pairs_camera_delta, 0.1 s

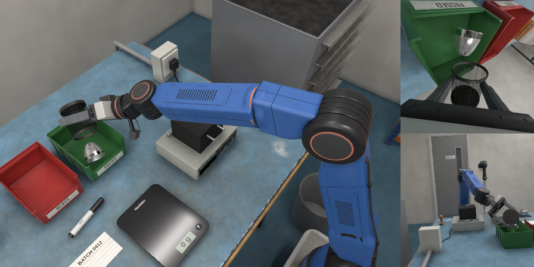R -389 -37 1003, -90 20 37, -37 8 -93, 78. Camera 893, 0 -62 -78

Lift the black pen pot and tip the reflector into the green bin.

position x=+1 y=+7 z=-2 rotation rx=+6.0 ry=-1.4 rz=-2.6 grip=-10
